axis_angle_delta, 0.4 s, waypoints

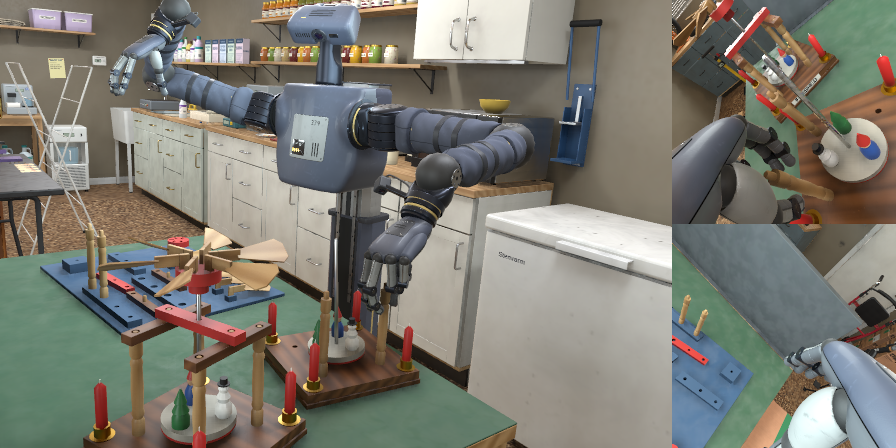R 461 -228 412, 0 0 -100, 100 0 0, 96, tips 15 -12 123, 21 106 124, 4 106 125, -13 107 122, -28 104 102. L 526 564 130, 3 5 -100, -100 5 -2, 29, tips 15 -25 124, 24 -68 125, 7 -68 126, -10 -40 61, -22 -41 55. Base. Camera 1237 1057 466, -74 -63 -24, -66 75 5

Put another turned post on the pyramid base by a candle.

right position: 0.0 0.0 0.0
left position: 1.1 -2.9 11.6; rotation: -0.05 0.01 -1.00 7.8; gripper: 2.9; thumb: 0.0 0.0 0.0; index: 0.0 0.0 0.0; middle: 0.0 -0.1 0.0; ring: 0.0 0.0 0.5; little: 0.1 0.1 0.5
base: 0.0 0.0 0.0
